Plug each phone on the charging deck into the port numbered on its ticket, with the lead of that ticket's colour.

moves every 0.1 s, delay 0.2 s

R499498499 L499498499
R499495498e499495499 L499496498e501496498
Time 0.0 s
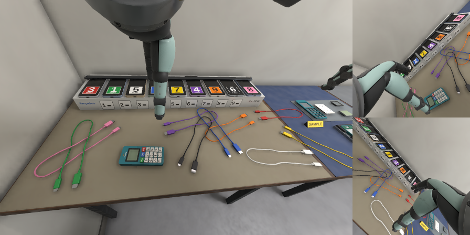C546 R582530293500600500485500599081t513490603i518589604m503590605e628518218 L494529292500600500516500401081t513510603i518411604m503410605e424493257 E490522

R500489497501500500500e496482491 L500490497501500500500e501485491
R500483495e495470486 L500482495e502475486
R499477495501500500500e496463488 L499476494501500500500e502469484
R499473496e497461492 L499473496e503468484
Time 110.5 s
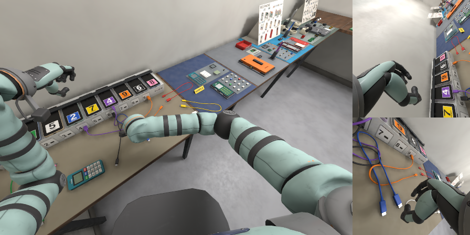C555 R477632325510599498515500599014t514521591i514558591m506537562e544586303 L421567326486588546470541414012t514478590i514443592m505464562e408604262 E491546

R495514504500497500500
R496513503
R498511501500498501500
R500510500
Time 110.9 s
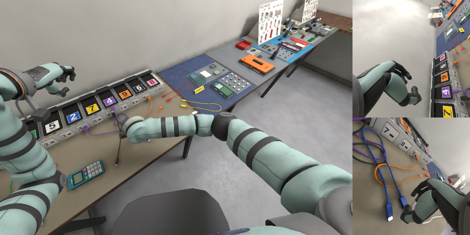C555 R475638326511599498513500599015t514520591i514559591m506537562e542587302 L421567326486588546470541414012t514478590i514443592m505464562e408604262 E491546

R501508499
R501506499
R501503499
hold
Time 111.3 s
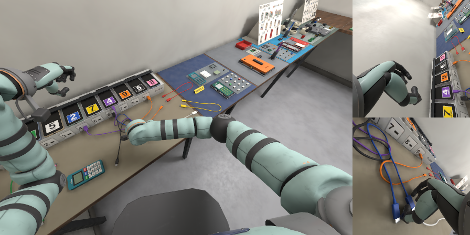C555 R474643327511599498511500599015t514520591i514559591m506537562e541589301 L421567326486588546470541414012t514478590i514443592m505464562e408604262 E491546

R501501499
Ri500500501
hold
Rt500503500i500498501
Rt500505500i500496501
hold
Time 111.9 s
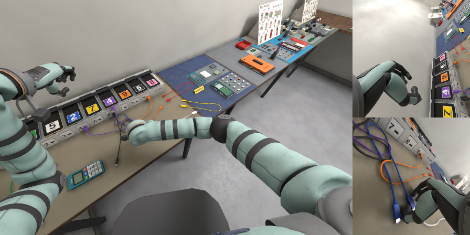C555 R474643327510599499511500599015t514520590i514558591m506537562e541589301 L421567326486588546470541414012t514478590i514443592m505464562e408605262 E491546

Ri500496501
Ri500496501
Rt500502500
Ri500496501
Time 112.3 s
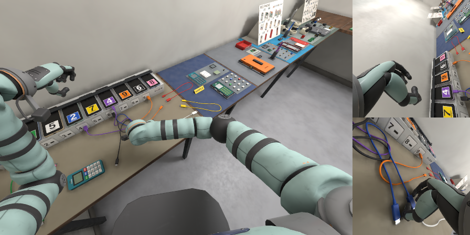C555 R474643327510599499511500599009t514524590i514557591m506537562e541589301 L421567326486588546470541414012t514478590i514443592m505464562e408604262 E491546

Rt500502500i500495501
Rt500502500
Rt500502500
Rt500499499i500499499
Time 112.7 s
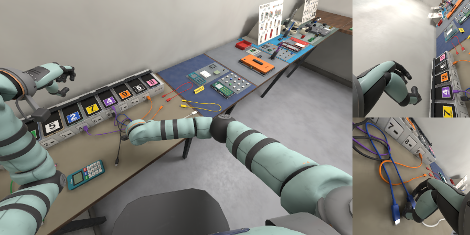C555 R474643327510599499511500599007t514526591i514555591m506537562e541589301 L421567326486588546470541414012t514478590i514443592m505464562e408605262 E491546

Rt501502498i501496498m500500499
Rt501505497i501493497m500500497
hold
Rt501505498m500500497
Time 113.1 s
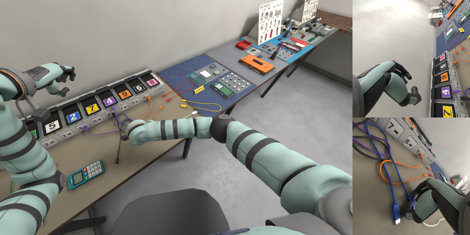C555 R474643327510599499511500599006t514527590i515554590m506537561e541589301 L421567326486588546470541414012t514478590i514443592m505464562e408604262 E491546

R501499498t501506498m500500497
R501497498
R502493499i501494499m500500497
R504488500
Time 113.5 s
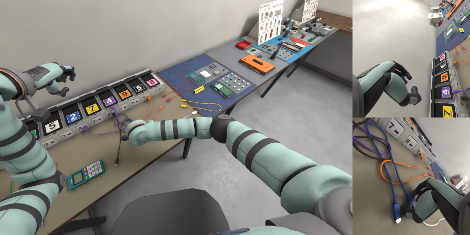C555 R474643327510599499511500599005t514527590i515553590m506537557e541589300 L421567326486588546470541414012t514478590i514443592m505464562e408604262 E491546

R508482500
R512476501t501507497i501493498m500500498e511491508
R517472502e515488510
R519469503
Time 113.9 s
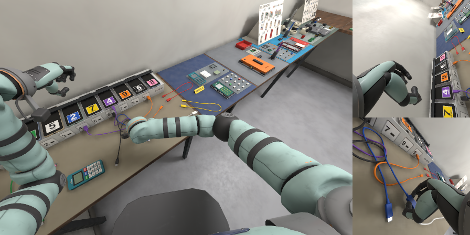C555 R476638327510599499511500599005t514527590i515552591m506537555e543588302 L421567326486588546470541414012t514478590i514443592m505464562e408604262 E491546

R521466503t501508496m500501499
R523466503
R525469504
R529472504500501499500
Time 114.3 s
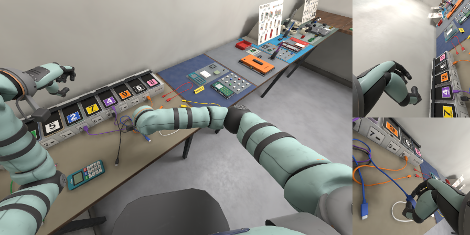C555 R485624328510600499511500599005t514527590i515552591m506537553e551583306 L421567326486588546470541414012t514478590i514443592m505464562e408605262 E491546

R534476505
R539481506
R543485507
R546487507
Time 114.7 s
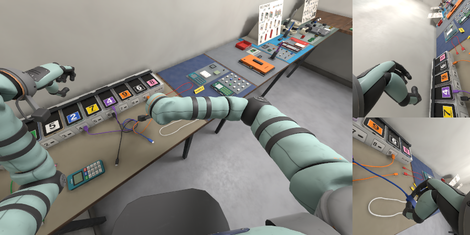C555 R498613331510599499512500599005t514527590i515552592m506538553e563576309 L421567326486588546470541414012t514478590i514443592m505464562e408605262 E491546

R547488508
R547488508e543497486
R546489508
R545489507
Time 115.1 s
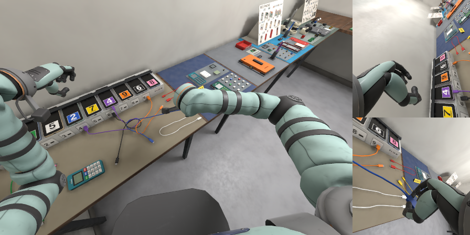C555 R518608334510599499511500599005t514527590i515552592m506538553e582572306 L421567326486588546470541414012t514478590i514443592m505464562e408605262 E491546

R541489506
R536491505
R526493504
R516495502
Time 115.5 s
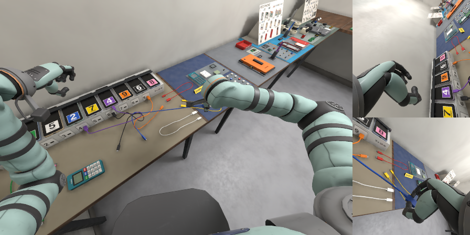C555 R536604337510599499512500599005t515527590i515552592m506538553e600569298 L421567326486588546470541414012t514478590i514443592m505464562e407604262 E491546

R508497501
hold
hold
hold
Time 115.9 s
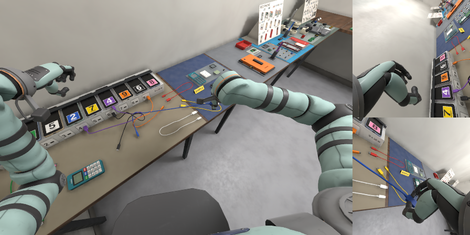C555 R542603338511599499512500599005t515527590i515552592m506538553e606567294 L421567326486588546470541414012t514478590i514443592m505464562e407604262 E491546

hold
hold
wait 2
Rt501507497i501493496
hold
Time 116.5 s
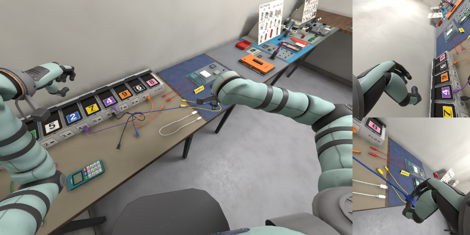C555 R542603338511599498512500599005t515528590i515552592m506538553e606567294 L421567326486588546470541414012t514478590i514443592m505464562e407604262 E491546

R502498499
R506497499
R511497500
R517497501
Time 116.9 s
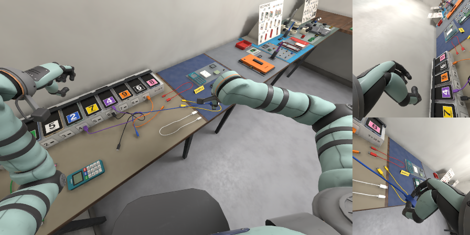C555 R543603338511599498512500599004t515528590i515552591m506538553e607567294 L421567326486588546470541414012t514478590i514443592m505464562e408604262 E491546

R522496501
R524496501
R524495501
R524495501
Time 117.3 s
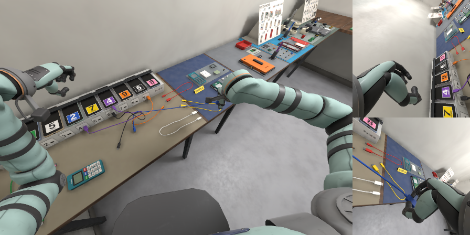C555 R550602339511599498512500599004t515528590i515552591m506538553e612565289 L421567326486588546470541414012t514478590i514443592m505464562e408604262 E491546

R524496501
R524496501
R523495502e513494484
R523495502
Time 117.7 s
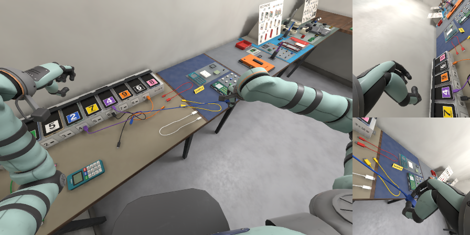C555 R560601340511599498512500599004t515528590i515552591m506538553e618561282 L421567326486588546470541414012t514478590i514443592m505464562e407604262 E491546

R521496501
R517497500
R512497500
hold
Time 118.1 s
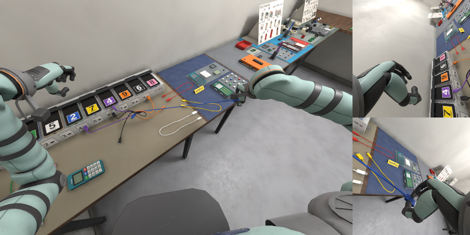C555 R569599341511599498512500599004t517528590i515551591m506538553e623557276 L421567326486588546470541414012t514478590i514443592m505464562e408604262 E491546

hold
hold
hold
hold
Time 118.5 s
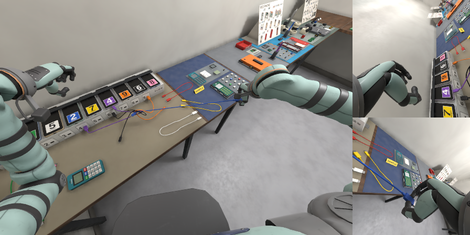C555 R571599341511599499511500599004t517528590i515551591m506538553e625556274 L421567326486588546470541414012t514478590i514443592m505464562e408604262 E491546

hold
R502499499
Rt498507498
hold
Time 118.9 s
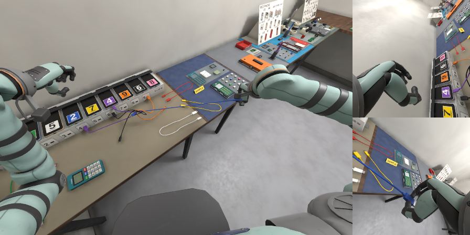C555 R571599341511599499511500599004t517528590i515551591m506538553e625556274 L421567326486588546470541414012t514478590i514443592m505464562e408604262 E491546

hold
hold
hold
hold
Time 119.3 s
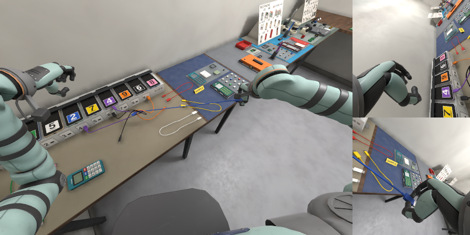C555 R571599341511599499512500599005t516527591i515552591m506538553e625556274 L421567326486588546470541414012t514478590i514443592m505464562e408604262 E491546

hold
hold
hold
hold
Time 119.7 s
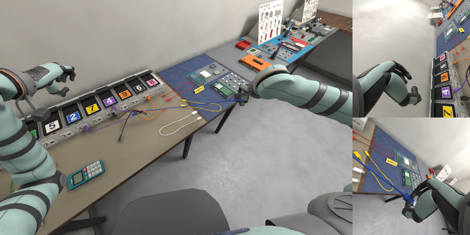C555 R571599341511599499512500599005t516527591i515552591m506538553e625556274 L421567326486588546470541414012t514478590i514443592m505464562e408604262 E491546

hold
R504498499
R506498499
R509498500t498508496
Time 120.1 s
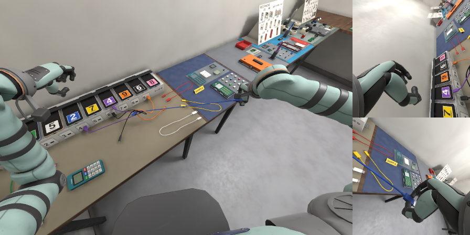C555 R571599341511599499511500599005t516527591i515552591m506538553e625556274 L421567326486588546470541414012t514478590i514443592m505464562e408604262 E491546

R512497500
R514496500
R514497500
R510498500t501504498i501496499
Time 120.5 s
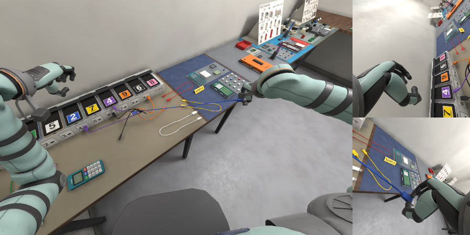C555 R575599341511599499511500599004t516528590i515551591m506538553e626554272 L421567326486588546470541414012t514478590i514443592m505464562e408604262 E491546

R505499499t501502500i500497501
R502498499t500496503i499502503m499499509
R500498499t500500503i500499503
Rt499501502i500498502
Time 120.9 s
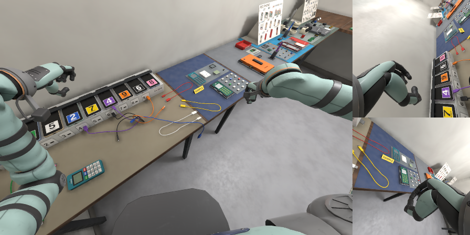C555 R578599342511599498512500599000t515534588i516545589m506538553e627552269 L421567326486588546470541414012t514478590i514443592m505464562e407604262 E491546

Rt500503501m500500503
Rt499500500i500499500
Rt501503498i501496498m500500499
Rt501506496i501493496m500500497
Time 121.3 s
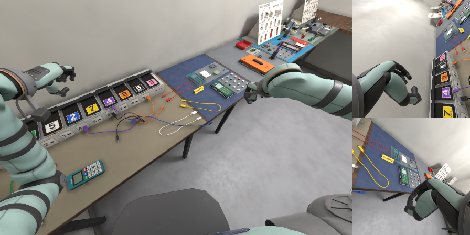C555 R578599342511599498512500599000t515534591i516545592m505536562e627551269 L421567326486588546470541414012t514478590i514443592m505464562e407604262 E491546

Rt501508496i501492495
Rt501506497i501495496m500500497
Rt500502500i500499499m500500497
Rt500501500
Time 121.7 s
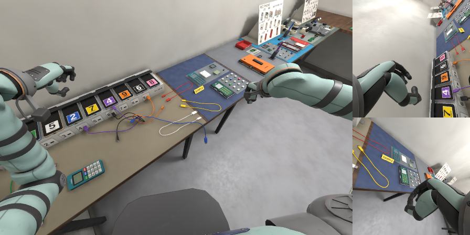C555 R578599342511599498512500599000t515535590i518543591m505536559e627551269 L421567326486588546470541414012t514478590i514443592m505464562e407604262 E491546

Rm500500498
Ri500499499
hold
Rt500501499m500500501
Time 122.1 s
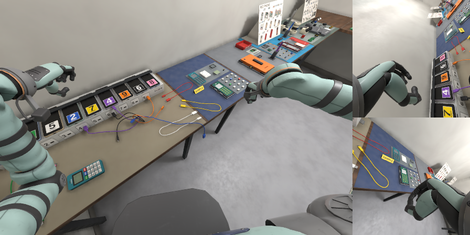C555 R578599342511599498512500599000t514535590i516544592m505536556e627551269 L421567326486588546470541414012t514478590i514443592m505464562e407604262 E491546

hold
hold
R493499500500498500500 L499504500498502500500
R484499502500496500500t500499500i500501500m500500501 L499510502496505500500
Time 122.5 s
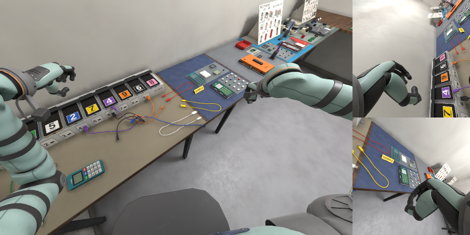C555 R578599342511599498512500599000t514535590i516544591m505536557e627551269 L421567326486588546470541414012t514478590i514443592m505464562e407604262 E491546

R471500504500493499500t500493501i499507501m500500502 L499518506494508500500
R459501506500489499500t500488501i498512500 L498525509491511501500e503505495
R449502508500486500500t500487502i498512500m500500502 L498533511489514502500e503504496
R443502509501485500500t500491501m500500502 L498538512487516503500e502503498
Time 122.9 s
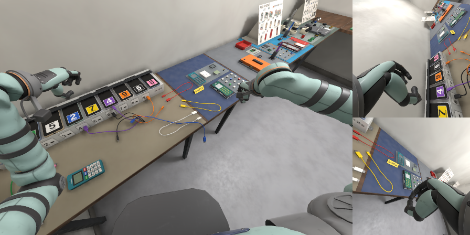C555 R569599344512599499503501600000t514532590i516548592m505536558e624556274 L421574329489591540462534414012t514478590i514443592m505464562e407605261 E491546

R439502509501484499500t500496500m500500503 L498540513487517504500e501501501
R439503509501484499500i500501500 L499539513488517505500e501498504
R440503509501484500500 L500535511489516505500e502497506
R440502509501484500500 L500528509491513505500e503496507
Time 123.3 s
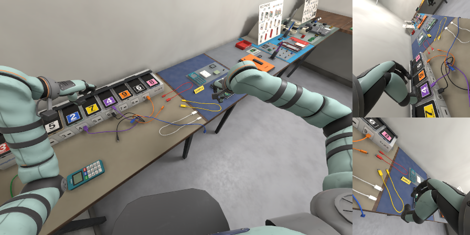C555 R544601348513599502480500598013t514521591i514558592m505536561e612567289 L420591334492597524440515421012t514478590i514443592m505464562e408607259 E491546

R440502509501483500500 L500520506494509504500e503497506
R440503509501483500500 L500512503496506503500e503498505
R441503509501484500500 L500505500
R441502509501484500500
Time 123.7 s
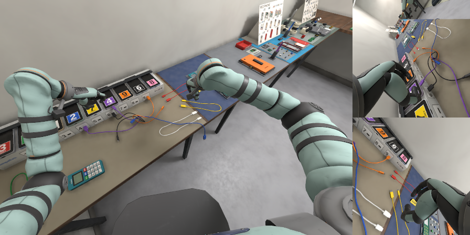C555 R518603353513599506457500590013t514521591i514558592m505536562e593573301 L420603337489598514427501432012t514478590i514443592m505464562e409605261 E491546

R441503509501484500500
R441503509501484500500
R441503510501484500500
R443503510501484501500
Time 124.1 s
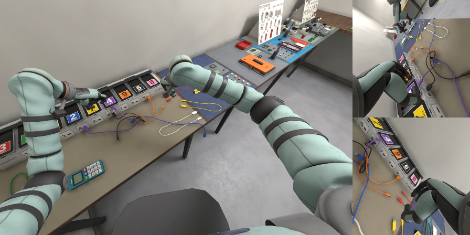C555 R492605358513599509436501577013t514521591i514558592m505536562e572575308 L420604337488598513426500433012t514478590i514443592m505464562e409605262 E491546

R449502509501486501500
R457502507502488501500 L501498499
R470501505502491501500
R482500504501495501500
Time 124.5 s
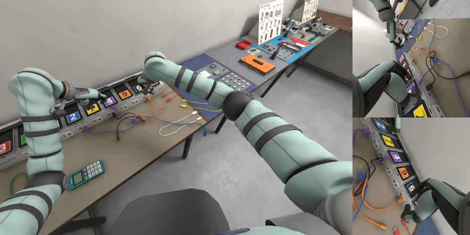C555 R467606362511599513420501561013t514521591i514558592m505536562e549572310 L420604337488598513426500433012t514478590i514443592m505464562e409605261 E491546

R493499502
hold
hold
R501498499500500501500
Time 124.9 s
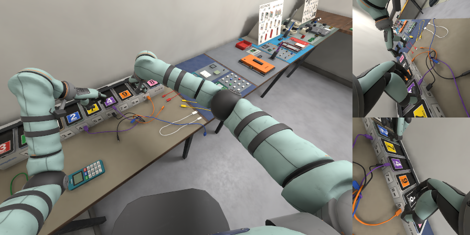C555 R460607364510598515416501555013t514521591i514558592m505536562e539569309 L420604337488598513426500433012t514478590i514443592m505464562e409605262 E491546

R501498499
R501500496500503501500t500502500i500499500 L499498498
R501503491499508501500t500503499i500497499 L495496496
R500508484497516502500t500502500i500498500 L489494494
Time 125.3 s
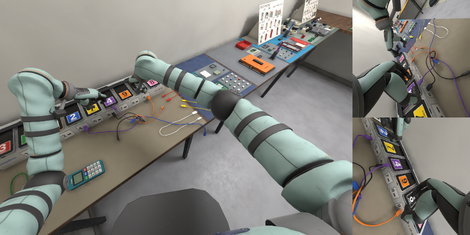C555 R460607364509599514417500555013t514521591i514558592m505536562e539569309 L420604337488598513426500433012t514478590i514443592m505464562e409605262 E491546

R499512475496525504500t500501499i500498499 L482493491
R498515470495531505500t501504499i501496499m500500499 L482494491
R498516469496533506500t501500500i500499500m500500501 L486494493
R499516471497530506500t500502499i500497499m500500499 L492496495
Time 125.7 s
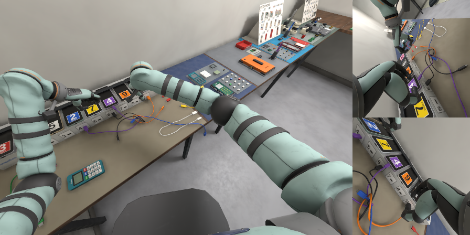C555 R459612355508599507436500577010t514524590i514556591m505536562e539574307 L414603335488598513426500433012t514478590i514443592m505464562e405604260 E491546

R500515475498525506500t500500501i500500501m500500501
R500514483498518504500t500501500i500498500 L501498499
R500514491499509502500t500500501i500501501
R500513496
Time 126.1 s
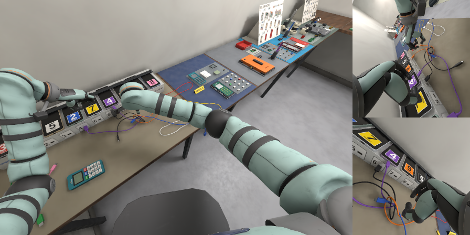C555 R458619344501600501473499596007t515525590i515553591m505536562e537584302 L411602334488598513426500433012t514478590i514443592m505464562e403603258 E491546

R501512498t500499500e499501499
R501512499500500500500
R501512500
R502510499
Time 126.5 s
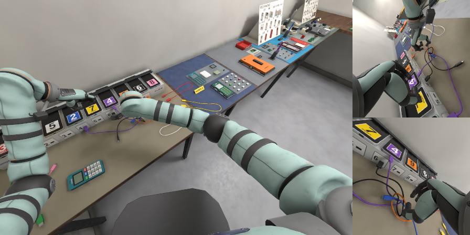C555 R457626343500600501478499597007t515525591i515554592m505536562e535587300 L411602334488598513426500433012t514478590i514443592m505464562e403603258 E491546

R502506499
R501503499
hold
hold
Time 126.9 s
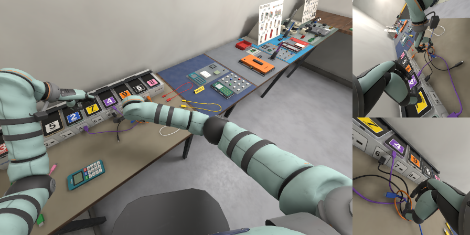C555 R458630343500600500478500597008t515525590i515554592m505536562e535588299 L411602334488598513426500433012t514478590i514443592m505464562e403603258 E491546

hold
Rt500505500i500495500
hold
Ri500495500
Ri501495500
Ri501495500
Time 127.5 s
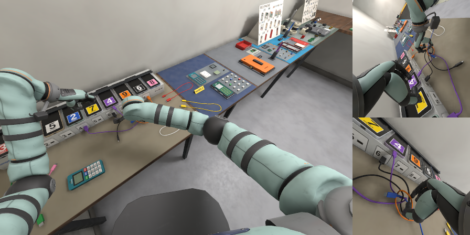C555 R457631343500600500478500597003t515528590i515551592m505536562e535588299 L411602334488598513426500433012t514478590i514443592m505464562e403603258 E491546

Rt500502500i501495500
Rt500503500i501495499
Rt500504500i500495499
Rt500504500i500495499
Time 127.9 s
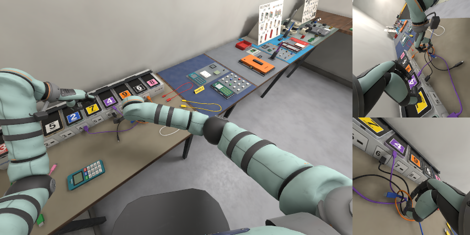C555 R457631343500600500478500597000t515530590i516546592m505536562e535588299 L411602334488598513426500433012t514478590i514443592m505464562e403603258 E491546

Rt500504500
Rt500502499i500498499
Rt501506497i501494496m500500499
R500497499t501509495i502491494m500500497
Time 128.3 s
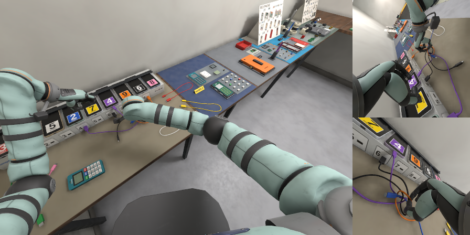C555 R457631343500600500478500597000t514531592i516544593m505536562e535588299 L411602334488598513426500433012t514478590i514443592m505464562e403603258 E491546

R499495497500498500500t501509495i502491494
R497493496500497500500m500500497
R496492495500496500500m500500497
R496492495500496500500
